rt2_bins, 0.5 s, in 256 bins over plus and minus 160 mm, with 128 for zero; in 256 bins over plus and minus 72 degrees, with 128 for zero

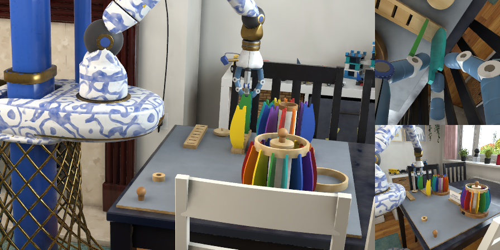R 451 308 148, -1 1 -100, -1 100 1, 21, tips 0 -19 146, 16 9 146, -16 9 146. Base. Camera 632 -1666 640, -18 94 -29, 98 20 4

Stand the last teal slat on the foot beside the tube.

0 128 128 128 128 128 128 231 128 131 128 125 126 128 131 126 128 128 128 128
